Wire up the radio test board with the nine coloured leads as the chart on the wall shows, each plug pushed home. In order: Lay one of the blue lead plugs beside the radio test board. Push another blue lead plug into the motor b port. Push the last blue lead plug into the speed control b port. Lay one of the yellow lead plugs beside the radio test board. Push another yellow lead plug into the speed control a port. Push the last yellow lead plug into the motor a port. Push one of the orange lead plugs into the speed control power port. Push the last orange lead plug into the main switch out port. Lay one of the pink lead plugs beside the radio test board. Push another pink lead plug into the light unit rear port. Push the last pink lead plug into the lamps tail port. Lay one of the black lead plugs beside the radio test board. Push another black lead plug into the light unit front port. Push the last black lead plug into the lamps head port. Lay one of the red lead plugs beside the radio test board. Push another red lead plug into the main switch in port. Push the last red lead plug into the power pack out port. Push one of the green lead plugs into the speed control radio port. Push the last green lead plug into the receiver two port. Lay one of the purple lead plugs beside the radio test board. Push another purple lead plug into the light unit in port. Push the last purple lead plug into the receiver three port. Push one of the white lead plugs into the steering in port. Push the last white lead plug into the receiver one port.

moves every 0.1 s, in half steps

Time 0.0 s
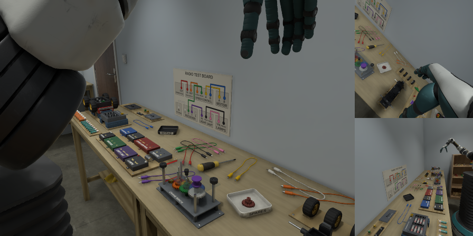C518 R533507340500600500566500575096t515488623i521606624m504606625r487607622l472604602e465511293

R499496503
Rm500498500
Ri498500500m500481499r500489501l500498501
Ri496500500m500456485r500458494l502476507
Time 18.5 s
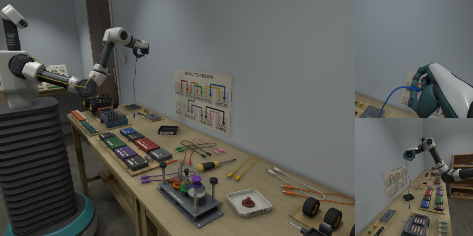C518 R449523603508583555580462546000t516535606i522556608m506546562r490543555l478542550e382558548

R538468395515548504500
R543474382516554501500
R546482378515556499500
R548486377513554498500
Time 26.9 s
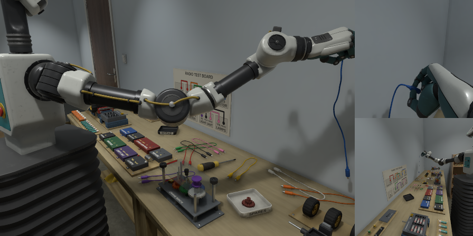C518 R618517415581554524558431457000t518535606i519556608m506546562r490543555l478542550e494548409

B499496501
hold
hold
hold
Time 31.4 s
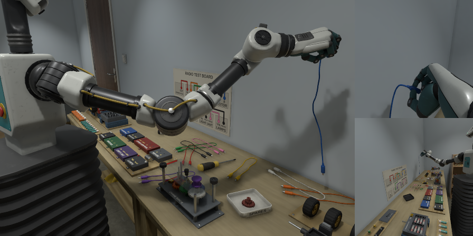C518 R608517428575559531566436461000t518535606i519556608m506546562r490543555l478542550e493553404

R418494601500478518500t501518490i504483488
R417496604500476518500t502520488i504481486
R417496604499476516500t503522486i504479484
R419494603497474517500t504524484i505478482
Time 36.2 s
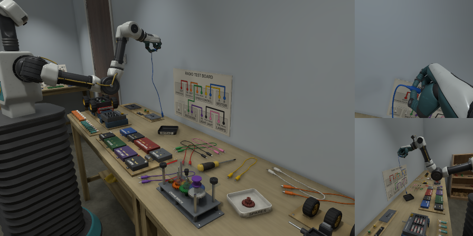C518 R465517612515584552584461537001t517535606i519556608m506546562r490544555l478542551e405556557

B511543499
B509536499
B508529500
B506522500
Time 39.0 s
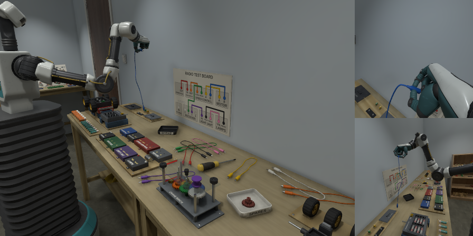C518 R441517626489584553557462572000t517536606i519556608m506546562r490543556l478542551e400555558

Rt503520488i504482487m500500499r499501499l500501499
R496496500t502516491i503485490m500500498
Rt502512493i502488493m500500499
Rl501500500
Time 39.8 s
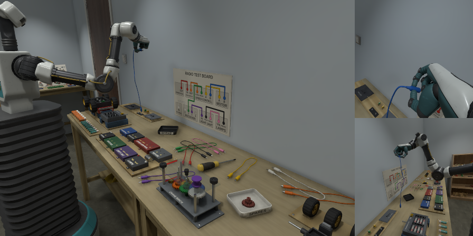C518 R441517625487584553556462574000t516535606i521556608m506546562r489544555l478543550e401554557

hold
Rt503513493m500500501r500500501l500499501
hold
R497498499
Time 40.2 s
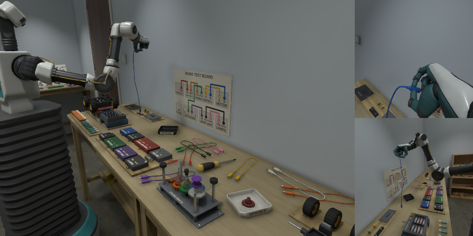C518 R441517625487584553556462574000t516535606i521556608m506546562r490544556l477542551e401554557

R498520496498510501500
R500552491496524502500
R502586486496538502500
R504608480496548502500t504514493l501500500
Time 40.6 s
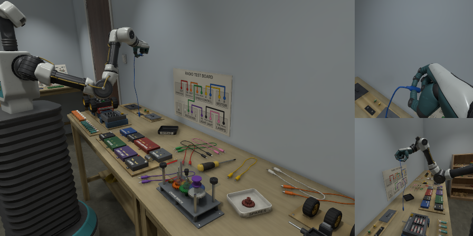C518 R442527624494585553566464565000t516535606i521556608m506546563r490544556l477542551e398563553

R508618470495544503500t504516491i501486491
R513622458492536502500t504519489i501483489
R524618444490524503500t504520488i502482488
R531614434487514504500t503516491i503486491m500500499r500500499l500501499
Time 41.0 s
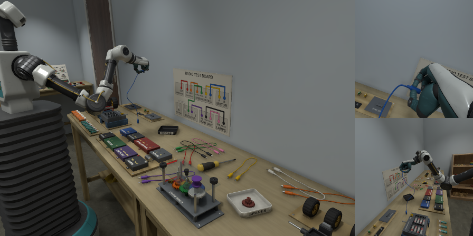C518 R445548618506587550581467549000t517535606i519556608m506546563r490544556l478542551e391579539

R536610427483506506500t503513493i502488493
R537604425481502507500
R539602424480500509500t502513493l501500501
R542600420481500511500
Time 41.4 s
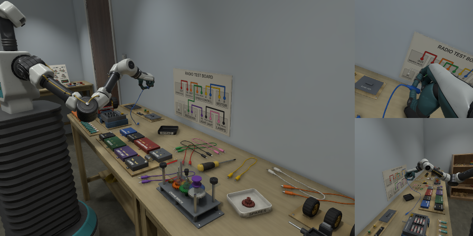C518 R454574600503593538584478549000t518535606i519556608m506546562r490544555l478543550e390576514

R542594420484500512500
R537584425487500511500t502515492i502487492m500500501r500500501
R539584424487502511500t502517490i503484490
R541590418487504511500t503520488i504482487
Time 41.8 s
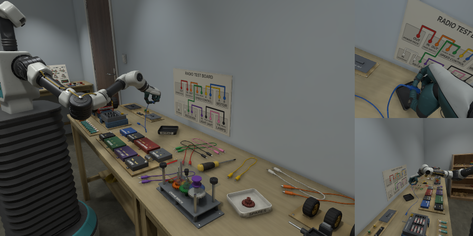C518 R462593584495596528586489550000t518535606i519556608m506546562r490544556l478542551e390568500

R544596415486506509500t503522486i504480485
R544598415488506508500t503524484i505478484
R542598416491506504500t504525482i506477482
R540598417493506503500
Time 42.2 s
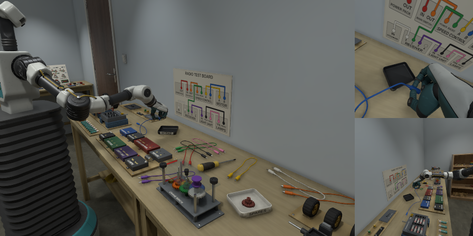C518 R471613567490597521588498548000t518536606i519556608m506546563r490544556l478542551e388569498

R534592424494506501500
R528576438
R526562443
R530552441
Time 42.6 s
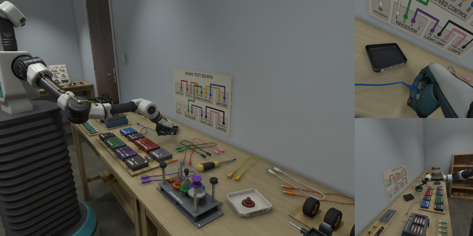C518 R478630553490598519589500545000t518536606i519556608m506546563r490544556l478542551e387573502

R526544443
R519530456
R509516473
Rt502522485i505479484r500500499
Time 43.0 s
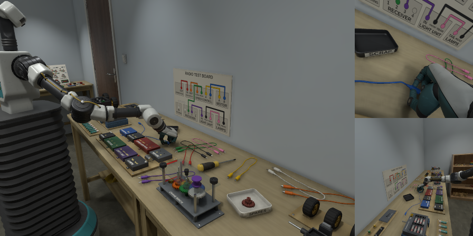C518 R483638544490598519589500545000t519536606i519556608m506546563r490544556l478542551e389574507

Rt502518489i504482488m500500499r500500498l500500499
Rt501514492i503486491m500500498
R497496499t501512494i503488493m500500499
hold
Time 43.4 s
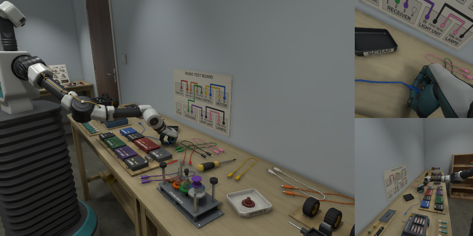C518 R483638544491598519589500545000t518536606i518556608m506546561r490544555l478542550e389574507

Rt501512493m500500501r500500501
Rt501508496i502492496
Rt500502499i500498499m500500499r500500499
Rt500499500i500501500m500500499r500500499
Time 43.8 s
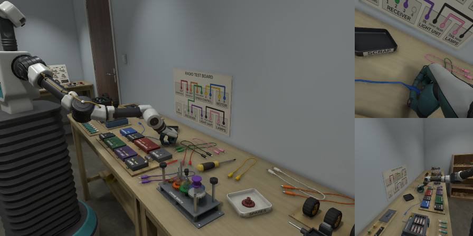C518 R483638544491598519589500545001t518535606i519556609m506546562r490543555l478542550e389574507

Rt500497500i499503500
Rt500494500i499508499m500500501r500500501l500499501
Rt500491502i499509499m500498506r500497503l501497503
Rt499496500i499506499m500498508r500499505l501498504
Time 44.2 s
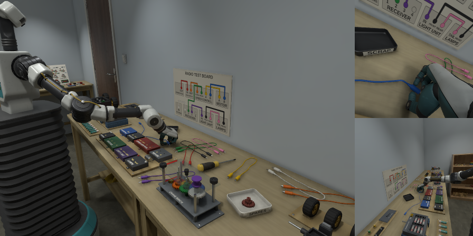C518 R483638543491598519589500545009t518530607i518562608m506545562r490543555l478542550e389574507

Rt500500499i500501499m500501507r500498508l501499506
Rt500502499i500499500m500500506r500499506l501499505
Rm500499505r500500504l500500502
Rm500499504r500500502l500500502
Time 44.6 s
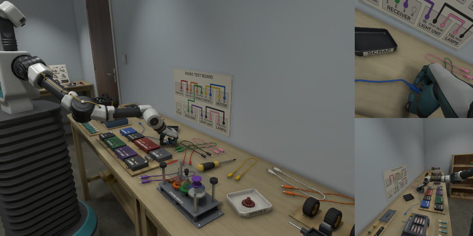C518 R483638543491598519589500545011t518528606i517565608m507544572r490541564l479539557e389574507

Rr500500502
hold
Rl501500501
hold
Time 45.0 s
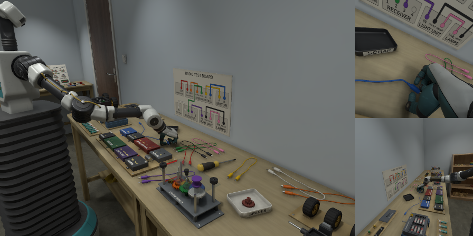C518 R483638543491598519589500545011t518529606i517565608m507543574r490541565l479539559e389574507

Rl500500501
hold
hold
hold
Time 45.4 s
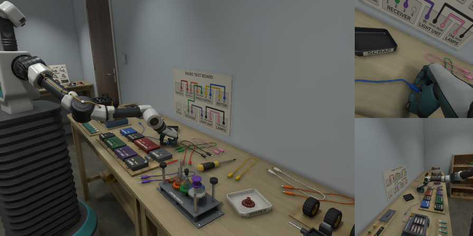C518 R483638543491598519589500545011t518529606i517565608m507543574r490541566l478539559e389574507

hold
hold
hold
R496490500t500501500i500498500
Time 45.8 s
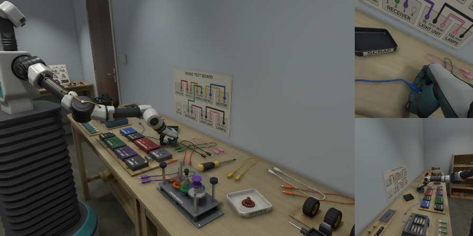C518 R483638543491598519589500545011t518529606i517565608m507543574r490541566l478539559e389574507

R496464502t500502499i501498499
R499432503t500506498i501494497m500500498r500500498l501500498
R505400506t500502499i500498499m499500500r500499500l501500500
R511380510500498500500t500504499i500496499m500500498r500500499l500500499
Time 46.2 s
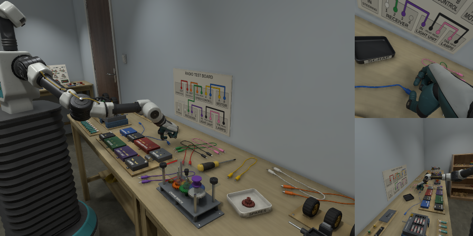C518 R484627544491598519589500545005t518533605i518561606m506543573r490540565l479539558e390569502

R516372515t500498502i500502502m500500501r500500501l500500501
R515380517
R507392528501498502500t500497501
R496402542502498504500
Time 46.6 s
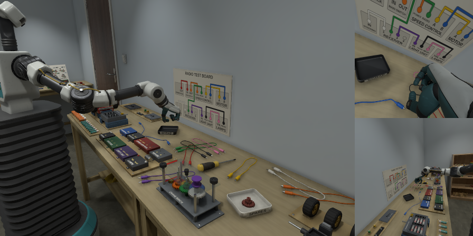C518 R487604548490598519589500546007t518531607i518563608m506543574r490540566l479539559e394560501

R477416562503496505500
R457430582505496506500
R440448597505496506500
R429462607507496505500
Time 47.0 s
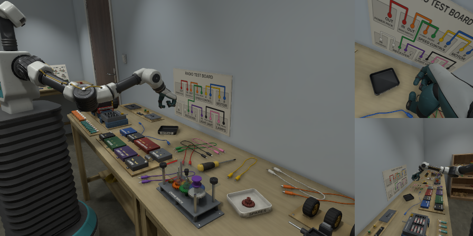C518 R481590563486597521587502548008t518530606i518563608m506543574r490540566l479539559e396560505

R421476613508496507500
R420486611511496508500
R422492606512498507500
R425498598512500506500
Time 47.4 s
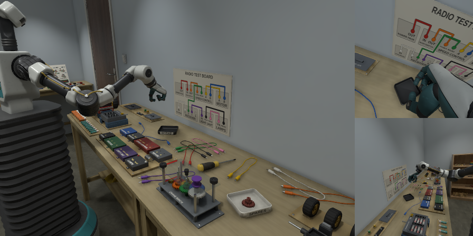C518 R465587585481594527586503551008t518530606i518563608m506543574r490540566l479539559e394569512

R425504598513500505500
R419512605516500506500
R418524606517502507500
R421536600517504507500
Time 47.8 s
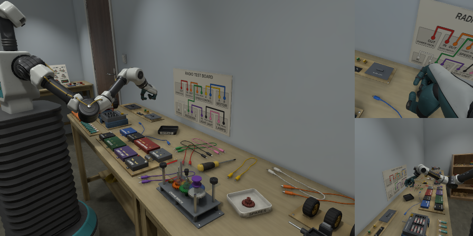C518 R452589603478591535586502550008t518530606i518563608m506543574r490540566l479539559e388582525

R434552585516504506500
R448568567516504506500
R465588543
R480598523505500502500
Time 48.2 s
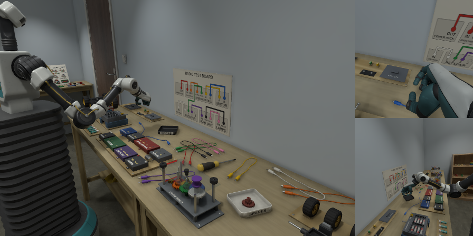C518 R439603621475586545588500548008t518530606i518563608m506543574r490540566l479539559e376595535

R492600506
R497594499
R497578499499502498500
R497556499
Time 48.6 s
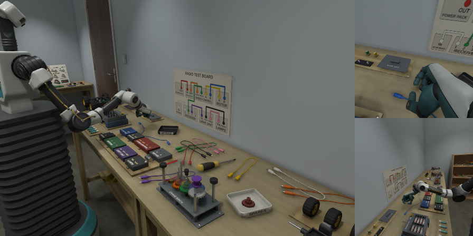C518 R438621621474585546588500548008t518530606i518563608m506543574r490540566l479539559e369599536

R496532500
hold
hold
hold
hold
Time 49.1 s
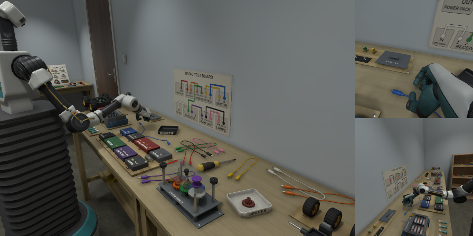C518 R438627621475586546588500547008t518530606i518563608m506543574r490540566l479539559e367600536

hold
R486512518
R474530534499498498500
R469540542
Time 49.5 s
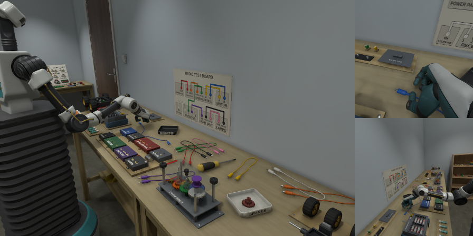C518 R435631626475586545588500548008t518530606i518563608m506543574r490540566l479539559e365602539

R473536535497498499500
R482528522
R491522509
R496512502
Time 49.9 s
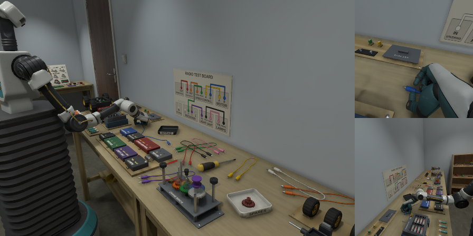C518 R432637630475586544587500549008t518530606i518563608m506543574r490540566l479539559e361603545

R495504504
hold
hold
hold
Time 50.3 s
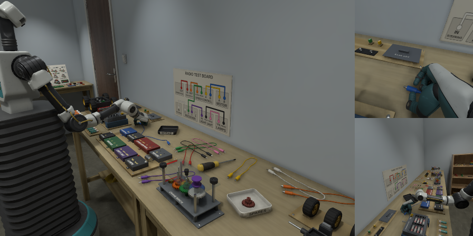C518 R432637630475586544587500549008t518530606i518563608m506543574r490540566l479539559e360604546

hold
R497500499t500505500i500495500
R497504499
Ri501495500
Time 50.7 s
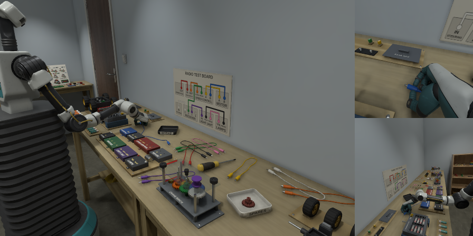C518 R432638630475586545587500549002t518534606i518559608m506543574r490540566l479539559e360604546

Rt500499500i501495500
Rt500506496i501491495m500500499r500500499l500500499
Rt502517490i503483489m500500497r500500497l500500497
Rt503525484i505478483
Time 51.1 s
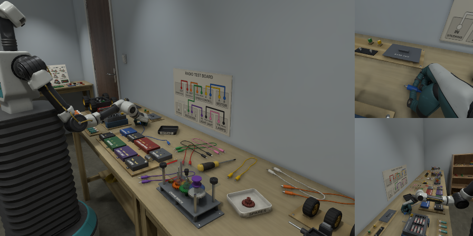C518 R432638630475586544587500549000t518535605i519556607m506543572r490540564l479539557e360604546

Rm500500497r500500497l501501497
Rm500500497r500500497
Rm500500497l501501498
R498498501m500500497r500500497l500500498
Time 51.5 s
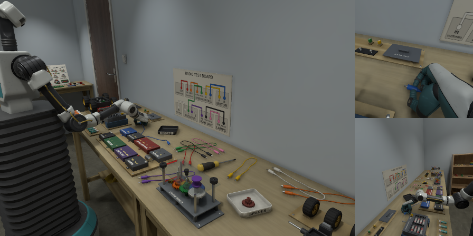C518 R432638630475586544587500549000t518536606i519557608m506544568r490540560l479540555e360604546

R498494501
R498488501m500500497r500501497l500500498
R498478501t503522485i505479484m500500497l500501498
R498466501t502518489i504482488m500500497r500501498l500501498
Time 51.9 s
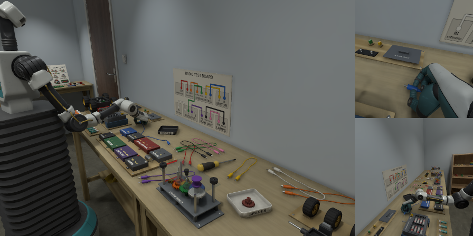C518 R432636630475586544587500549000t518536606i518557608m507544565r491541557l479541552e361603546

R497460499t501514492i503486491m500500497r499501498l500501498
R496470500t501510494i502488493m500501498
Rr499501499l500501499
Rm500501500r500502499
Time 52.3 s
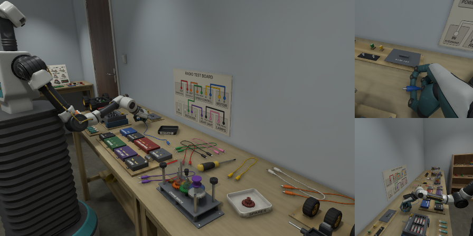C518 R432631630475586544587500549000t516535606i526555607m507544562r490542556l478542550e361603545

hold
R497496499t505512494i495492495r500501500
hold
hold
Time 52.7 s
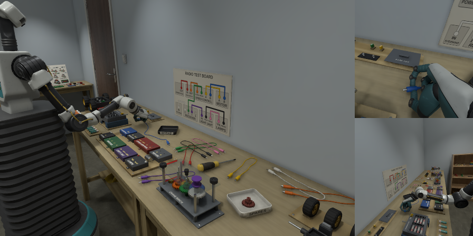C518 R432631630475586544587500549000t515535606i526554607m507545562r490543555l478542550e361603545

Rt506512493i495491494l500500501
hold
hold
hold
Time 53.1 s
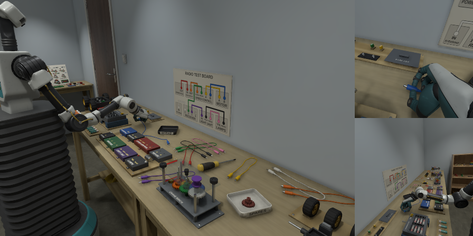C518 R432631630475586544587500549000t518535606i521556608m507545562r490543556l478542551e361603545

hold
hold
hold
hold
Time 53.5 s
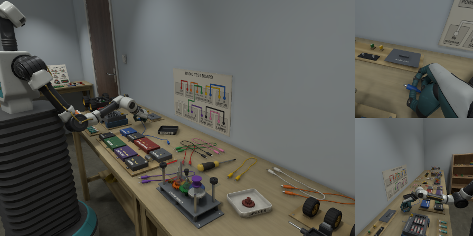C518 R432631630475586544587500549000t519535606i521556608m507545562r490543556l478542551e361603545

hold
hold
R498490501502500499500
R497464499506500499500
